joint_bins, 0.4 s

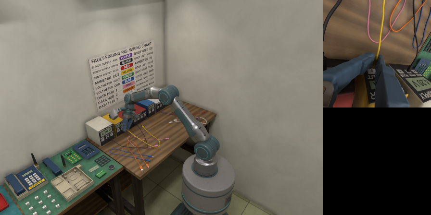R joints -2 41 77 23 62 -8, 680 107 53, 1 34 -94, 1 94 34, 9. Torso joints 23. Base. Camera -455 1008 1087, 56 -66 -51, -77 -64 -1

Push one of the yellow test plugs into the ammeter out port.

127 129 128 128 127 129 14 128 128 128 128
